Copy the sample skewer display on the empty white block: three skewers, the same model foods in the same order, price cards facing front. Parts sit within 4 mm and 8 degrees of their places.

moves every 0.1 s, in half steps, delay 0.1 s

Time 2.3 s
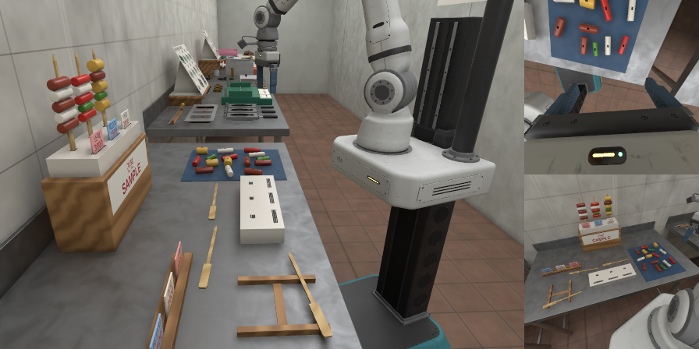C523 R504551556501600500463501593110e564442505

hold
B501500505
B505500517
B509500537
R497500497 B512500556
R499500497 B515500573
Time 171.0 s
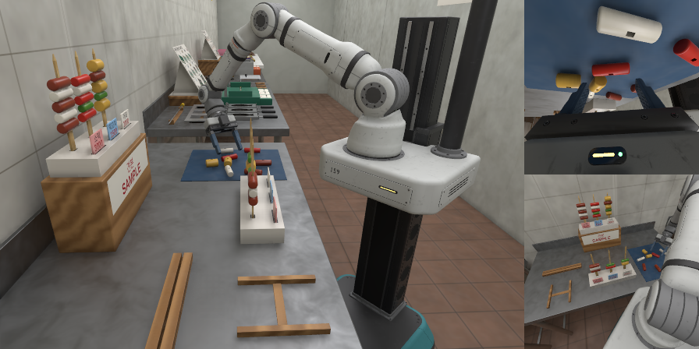C523 R473603539536577447583501556077e506494529

R500522503
R499528502501502498500
R500524500
R500516500
hold
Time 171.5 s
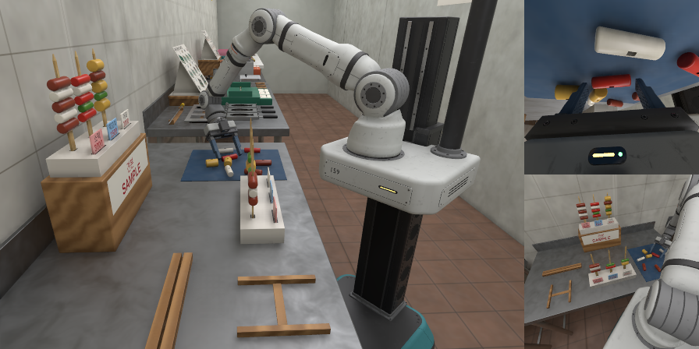C523 R473609540536577446583500555077e505498530

hold
R500500500
hold
R500500500500500500479
hold
hold
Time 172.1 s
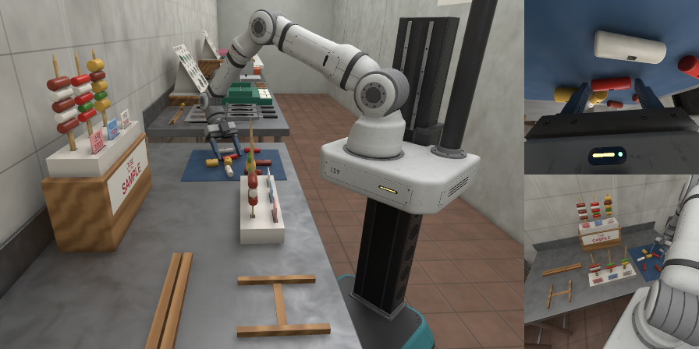C523 R473609540536577446583500555070e504499531

hold
hold
hold
R500500500500500500492
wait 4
R501488498
R500474497500500500504
R500456490500496500500
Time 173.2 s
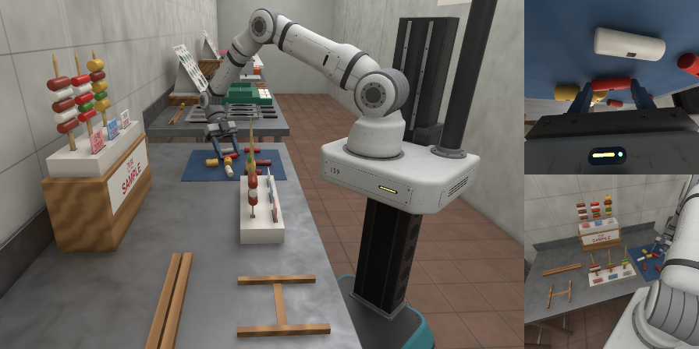C523 R473608540536577446583500555061e505498531

R501440476500492500500
R501430456500486500500
R503428437500480500500
R502430421498476499500
R503432414498472499500
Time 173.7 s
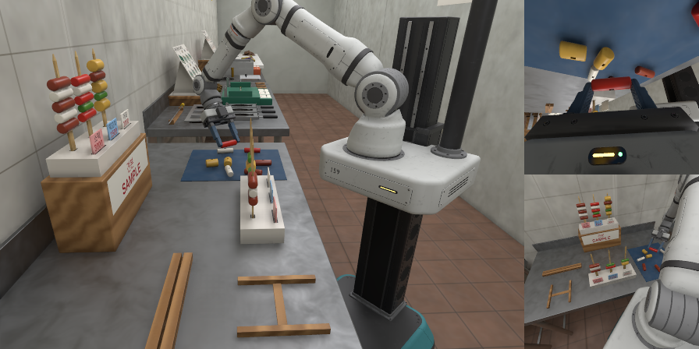C523 R473591529541577451576500565061e507485522

R501434413498472499500
R501432413500472500500
R501432413500472500500
R503434411498472499500
R505438411498472499500
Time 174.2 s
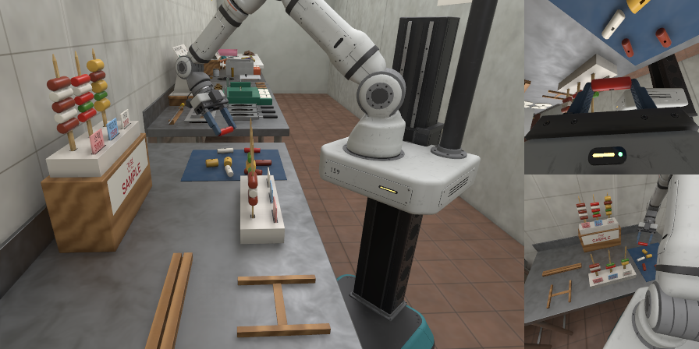C523 R474573505553577464556500583061e509470502

R511442410498472499500
R521450407500470500500
R526458404500470500500
R530464402498468499500
R531466403498468499500
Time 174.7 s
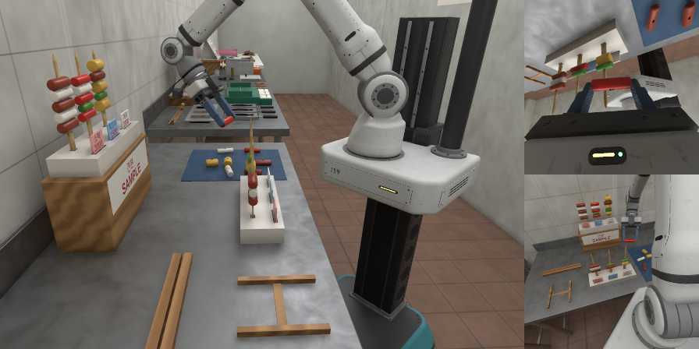C523 R478560480561577480531500595061e516459484

R531466403500468500500
R531466403500470500500
R529468409498472499500
R525474421498474499500
R518480443500482500500
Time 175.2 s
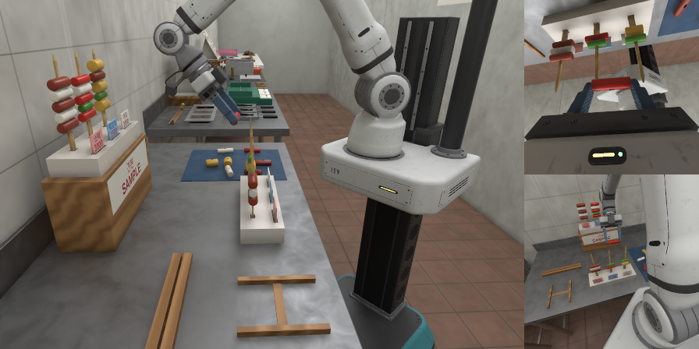C523 R487551455564577499503500600061e524453468

R512488464500488500500
R505494484
R501498496
hold
hold
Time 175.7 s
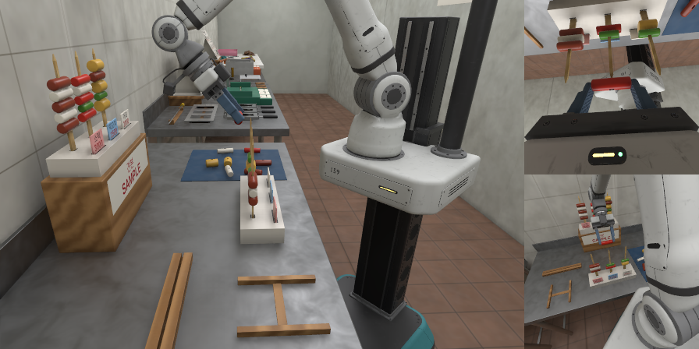C523 R489549448564577504495500600061e527452463

R509500502
R519500502
R529500502
R534502501501500498500
R529506502
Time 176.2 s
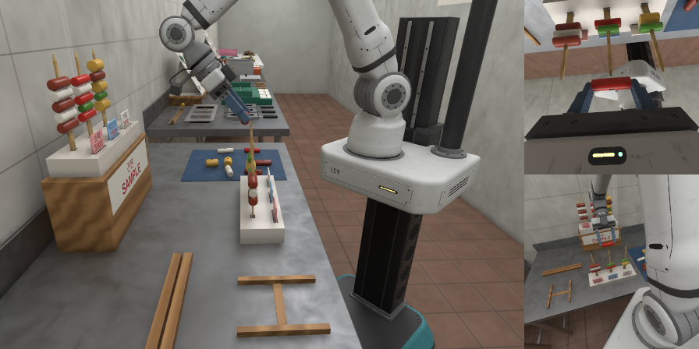C523 R493549448564577504495499600061e529450463

R516510502498500499500
R506514502
R502520501
R500530500
R500542500
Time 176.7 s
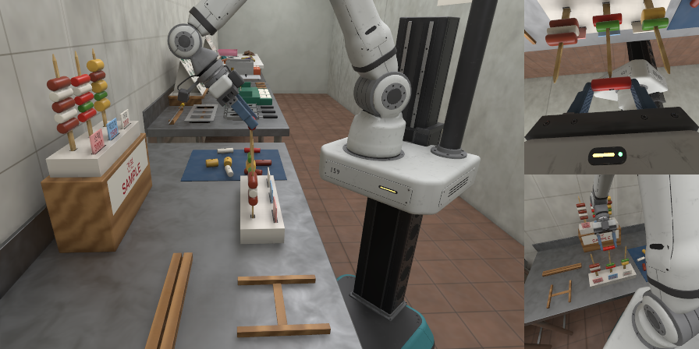C523 R497553449565576503495500600061e530450463

R500556500
R500566500
R500570500
R500572500
R500564500
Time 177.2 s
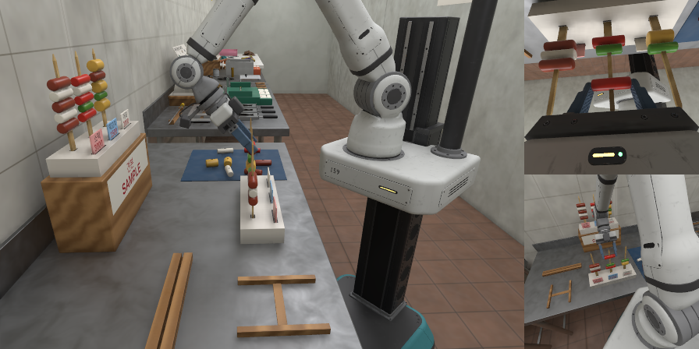C523 R497570449565576503495500600061e521455461

R500552500
R500534500
R500516500
R500506500
hold
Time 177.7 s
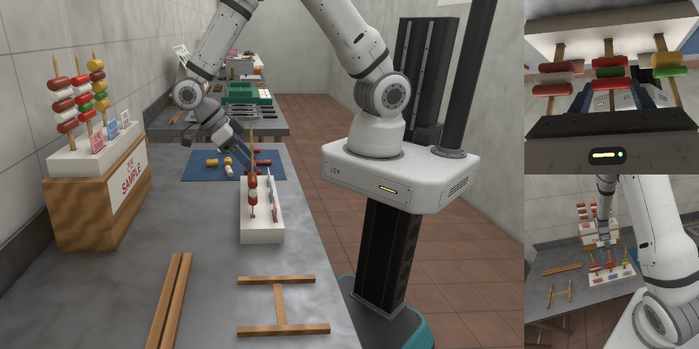C523 R497580449565576503495500600061e514461459

hold
hold
R500498500500500500515
hold
hold
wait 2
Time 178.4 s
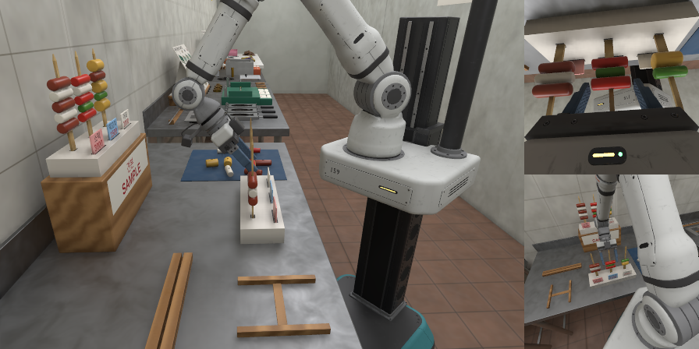C523 R497580449565576503495500600076e514461459

hold
hold
hold
R492494501
R482486501
R468478506
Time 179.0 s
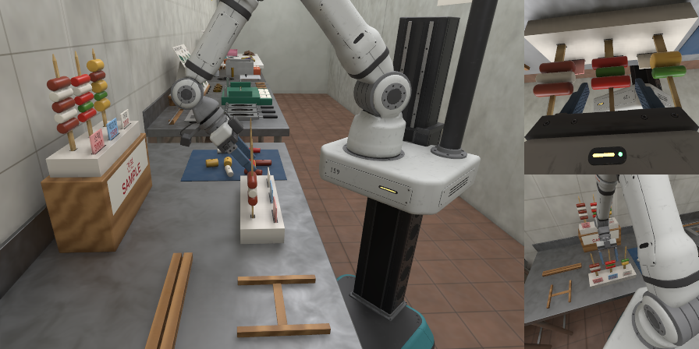C523 R495579449565576503495500600076e514461459

R456476512500500500497
R450484532
R453496555500498500500
R458510578500498500497
R462522592502498501493
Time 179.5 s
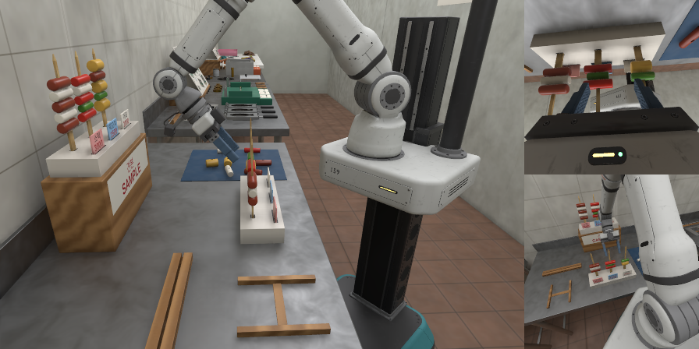C523 R484575457565576503494500600070e511463463

R465528599502498501500
R466530600502496501497
R471530601
R475530602500498500496
R484532603500498500500
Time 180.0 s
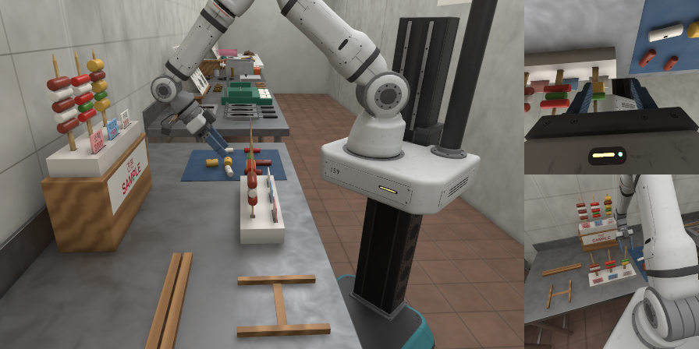C523 R475583484565576505493500600059e503471476

R491532604502496501497
R498530604
R501530604502498501497
R502532602500498500500
R503534595500496500500
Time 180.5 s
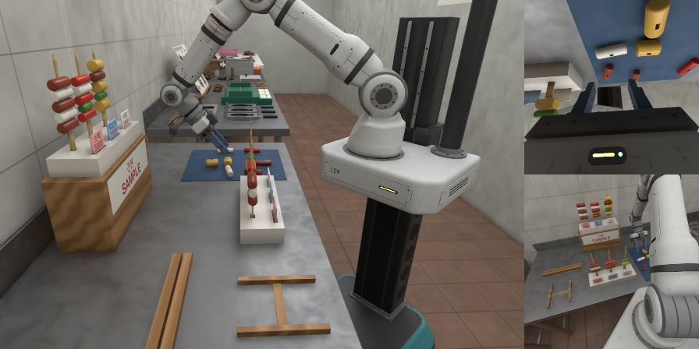C523 R473591512564576505491500600053e498478492

R503536575
R501536554502498501500
R500528530
R500520513502498501497
R500510503502500501497
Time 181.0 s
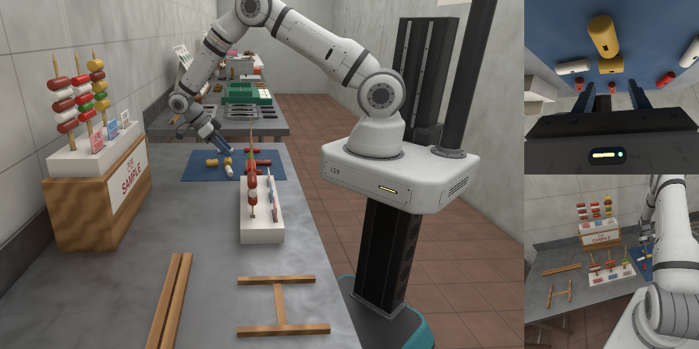C523 R474600527564576507490500599053e496486502

R500504500500500500500
hold
hold
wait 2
R500504500
R500510500500502500500
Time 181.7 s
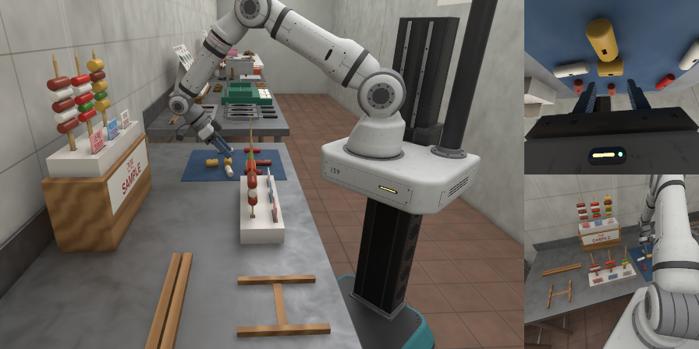C523 R474601527564576507489500599050e496487503

R500518500500504500500
R500524500500504500500
R500528500500504500500
R500528500
R500522500
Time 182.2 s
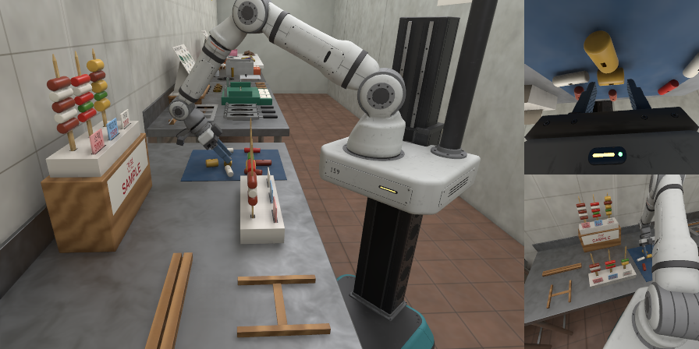C523 R473606527564576505492500600050e494491504

R500514500
hold
hold
hold
R500500500500500500486
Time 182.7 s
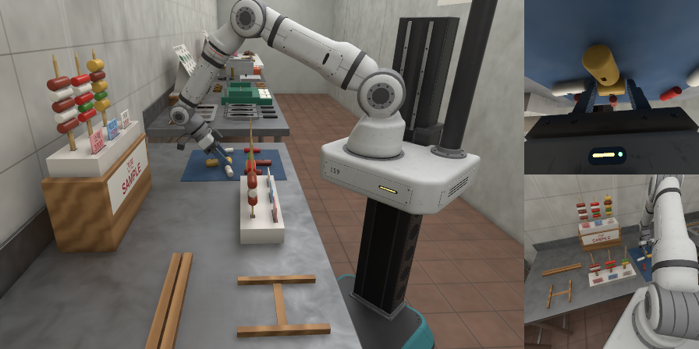C523 R473609527564576505492500600050e493494504

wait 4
R500500500500500500492
hold
hold
R502490501
R501478498
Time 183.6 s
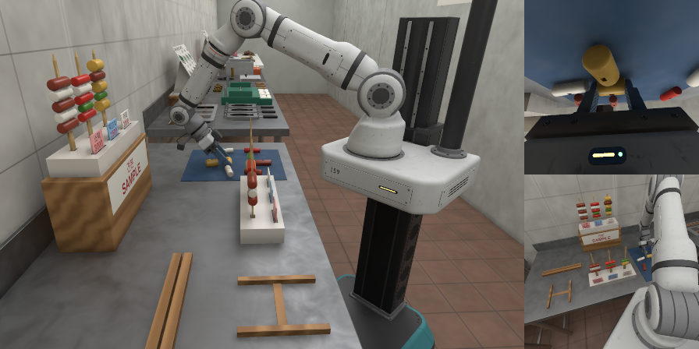C523 R473609527564576505492500600041e493494504

R500460493
R501446483
R500434467
R499428452
R500428434
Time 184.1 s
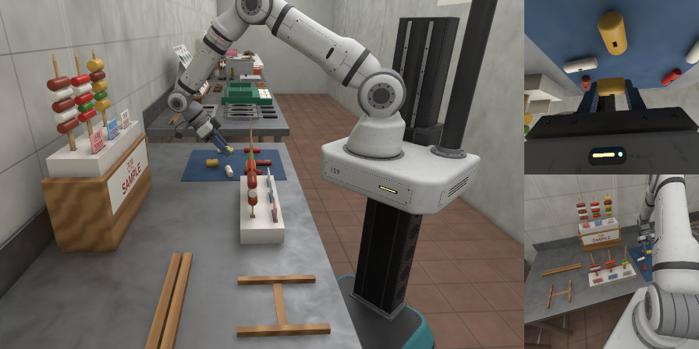C523 R473596522564577505492500600041e496485501

R499430426500502500500
R498430423
R501430423498502499500
R510432425
R517432425
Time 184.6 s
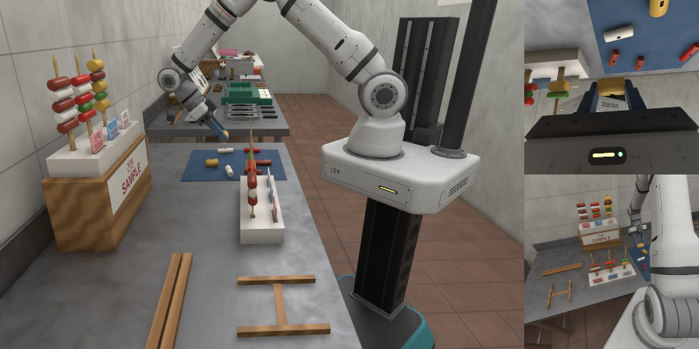C523 R473577503564577505493500600041e504471488

R526434427
R533434427
R538434428498502499500
R536434430
R533442437
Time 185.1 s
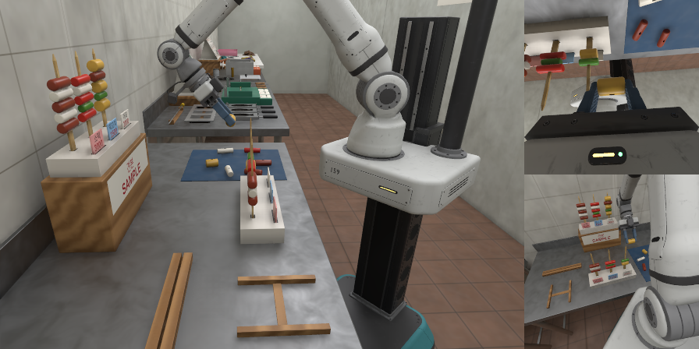C523 R481559483564577504494500600041e516458478

R529450446501502498500
R521464463
R513476477
R504490488
hold
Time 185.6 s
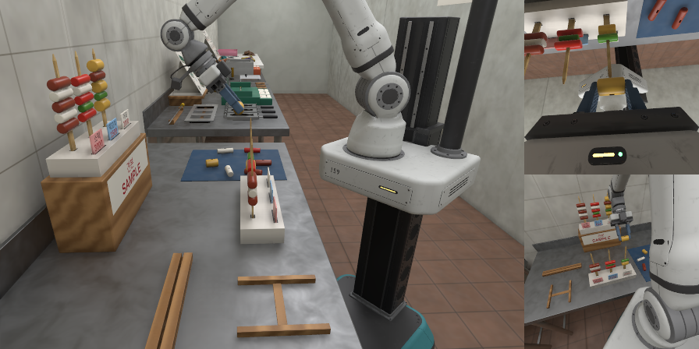C523 R487549472564576504494499600041e526451472

R500500500
hold
hold
hold
R507500500
R517500501
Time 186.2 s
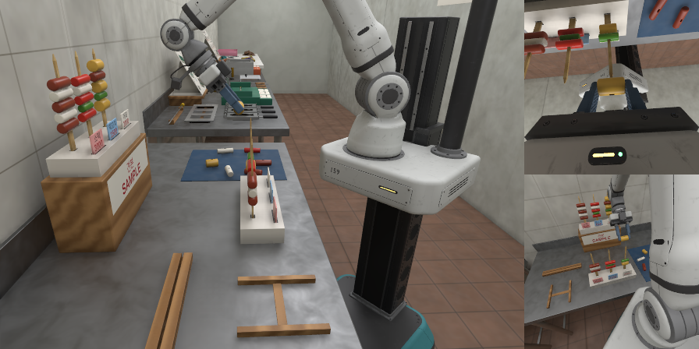C523 R487549472565576504494499600041e526451472

R529500502497500500500
R534500501
R529504502
R519508502
R507512500
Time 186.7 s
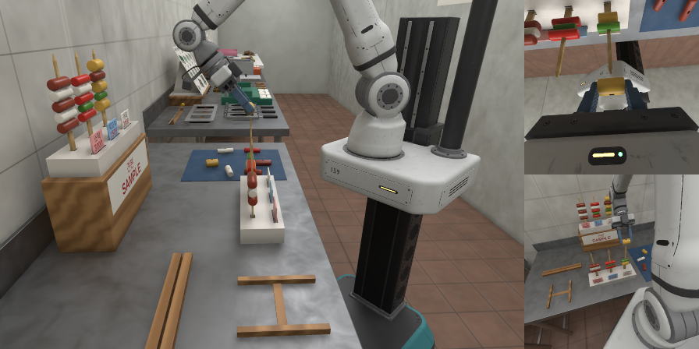C523 R495550472565576503495501600041e531449472

R503518500
R500526500
R500536500
R500550500
R500562500
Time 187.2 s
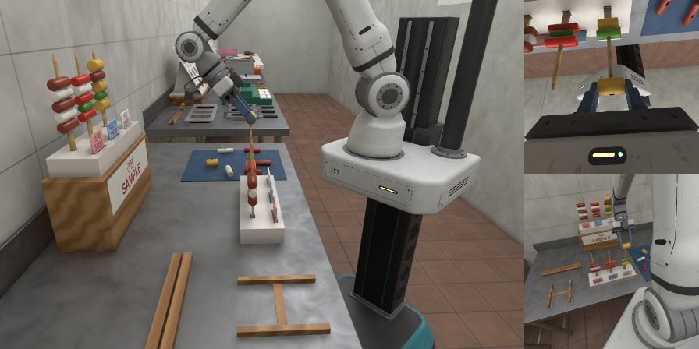C523 R495557472565576503495501600041e528450472

R500568500
R499568502
R499560502
R500550500
R500532500
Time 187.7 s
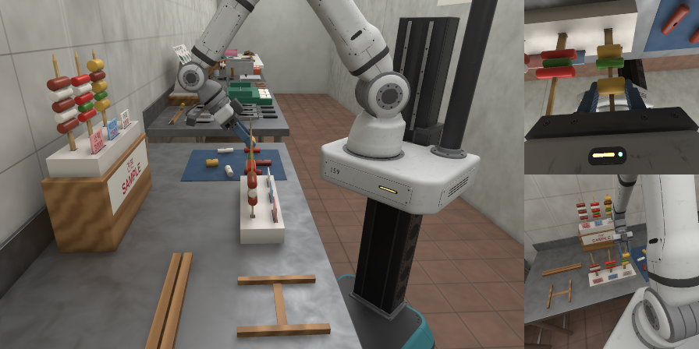C523 R495574472565576503495501600041e517457472

R500516500
hold
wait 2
R500500500500500500515
hold
hold
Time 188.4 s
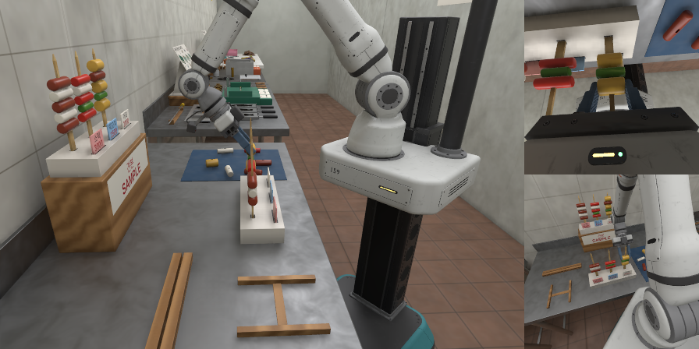C523 R495578472565576503495501600041e515459472

hold
hold
hold
hold
hold
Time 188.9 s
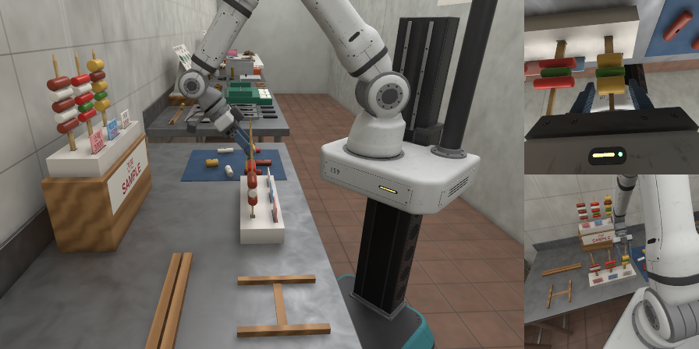C523 R495578472565576503495501600056e514459472

hold
hold
R493492500
R482486501
R463478502
R447476507500500500507
